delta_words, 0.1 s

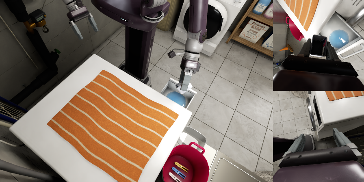R -217 623 711, 44 76 -48, -64 -12 -76, 94. L 250 636 410, -11 79 -61, 11 62 78, 49. Camera 1700, 5 86 51, 100 -6 0

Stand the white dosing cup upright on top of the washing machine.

R right 0 L left 46 up 12 near 9 tipaway 4 ccw 2 tipleft 8 close 5
